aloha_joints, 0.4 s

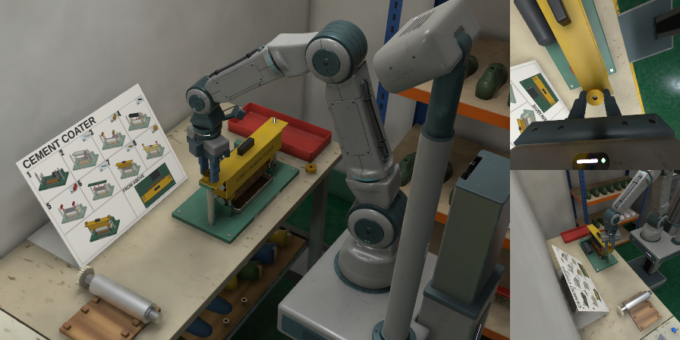R joints -8 14 -1 114 0 52 112, 483 56 183, 0 0 -100, -97 26 0, 31. Torso joints 483. Base. Camera -352 1030 1208, 46 -64 -62, -81 -59 1
[-0.147, 0.243, -0.017, 1.995, 0.006, 0.904, 1.959, 0.28, 0.483, 0.000, 0.000, 0.000]

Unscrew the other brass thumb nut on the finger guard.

[-0.022, 0.243, 0.126, 1.993, -0.039, 0.908, 1.013, 0.21, 0.483, 0.000, 0.000, 0.000]
